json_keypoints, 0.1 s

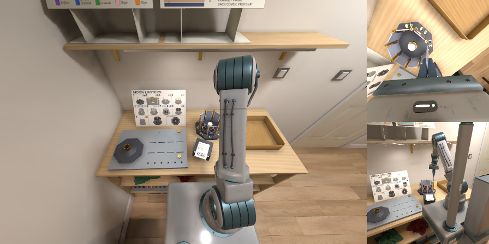R 578 -133 248, -1 0 -100, -71 -71 1, 2. Base. Head -1 49. Camera 2 149 812, 66 -1 -75, -1 -100 0
{"arm": {"points": [578.9, -132.4, 368.3, 586.0, -125.0, 248.2, 570.5, -140.6, 248.4]}, "base": [0.0, 0.0, 0.000], "head": [-0.010, 0.850]}

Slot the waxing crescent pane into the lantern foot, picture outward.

{"arm": {"points": [580.0, -131.4, 360.2, 586.4, -124.7, 240.2, 572.3, -138.9, 240.3]}, "base": [0.0, 0.1, 0.000], "head": [-0.010, 0.849]}
